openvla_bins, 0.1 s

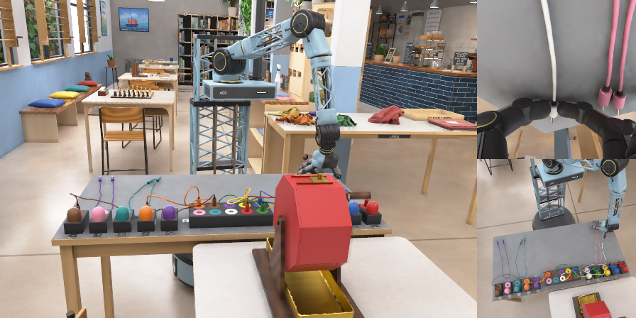R 396 96 1750, 7 75 66, -92 -21 34, 7, tips 0 -20 156, 30 124 158, 0 11 158, -30 115 165. Base. Camera 614, 4 -95 -31

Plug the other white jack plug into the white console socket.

128 128 128 128 129 128 0 128 129 128 128 128 128 128 127 128 128 126 129 128 128 128
